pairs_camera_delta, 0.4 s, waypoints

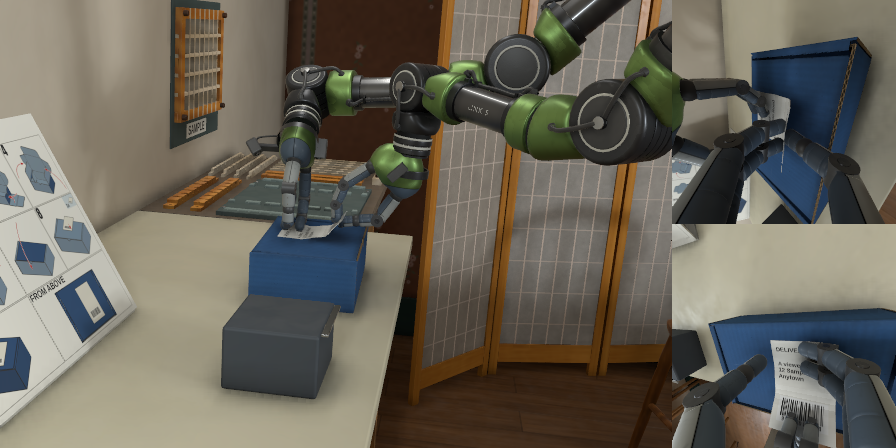R -71 -7 1285, -9 99 -10, 8 11 99, 34, tips 0 -27 145, 12 24 146, -12 25 146. L 11 -13 1291, -74 63 25, 66 74 10, 0, tips 0 7 145, 12 -5 146, -12 -5 146. Base. Camera 1209, 6 -97 -24

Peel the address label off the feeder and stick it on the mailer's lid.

R: position x=+1 y=+4 z=+0 rotation rx=-0.1 ry=-0.8 rz=-0.5 grip=+6 thumb thumb_x=+0 thumb_y=+0 thumb_z=+0 index index_x=+0 index_y=+7 index_z=+2 middle middle_x=+0 middle_y=+4 middle_z=+2 | L: position x=+0 y=+0 z=+0 rotation rx=+0.0 ry=+0.1 rz=-0.3 thumb thumb_x=+0 thumb_y=+3 thumb_z=+0 index index_x=+0 index_y=-3 index_z=+0 middle middle_x=+0 middle_y=-3 middle_z=+0 | base forward=+0 left=+0 turn_left=+0.0
